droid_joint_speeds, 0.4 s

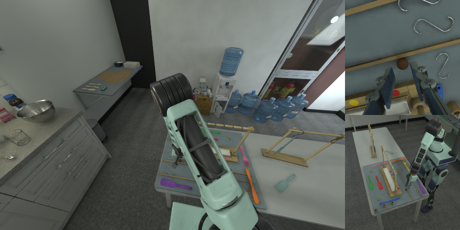R joints -43 50 -15 129 -13 -10 48, 401 164 823, 26 -1 -97, 0 100 -1, 31. Torso joints 456. Base. Camera 2 149 1599, 73 13 -67, 17 -98 0

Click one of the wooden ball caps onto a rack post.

[0.03, 0.24, 0.02, -0.14, 0.03, -0.09, -0.01, 0.77, 0.000, 0.000, 0.000, 0.000]
